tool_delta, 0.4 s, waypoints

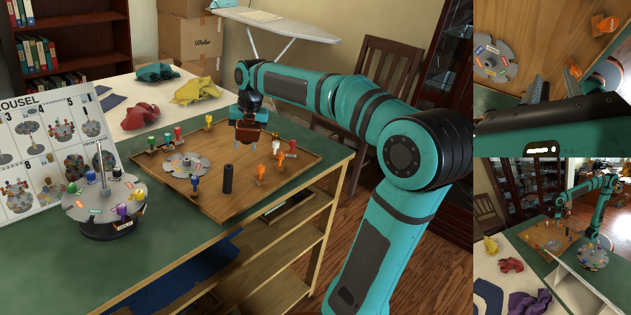R 68 584 1007, -1 100 -1, 100 1 -3, 42. Camera 1523, 4 53 85, 100 -7 0

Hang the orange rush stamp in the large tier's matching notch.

R558623509499501531499
